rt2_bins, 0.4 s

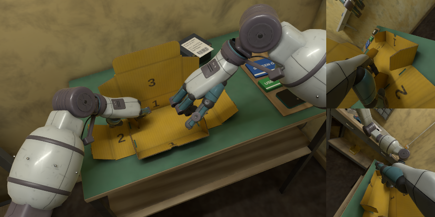R 614 9 178, 13 2 -99, -6 100 1, 0, tips 84 118 98, 32 85 122, 7 89 129. L 741 225 37, 37 3 -93, -12 99 -1, 29, tips 24 -24 133, 24 -92 135, 9 -54 92. Base. Camera 197 147 710, 64 -5 -77, -20 -97 -10

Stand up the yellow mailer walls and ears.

0 126 123 119 128 128 125 255 127 128 129 128 123 121 128 122 119 128 128 128 128 128 128 192 128 128 128 128 128 128 128 128 128 128 128 128
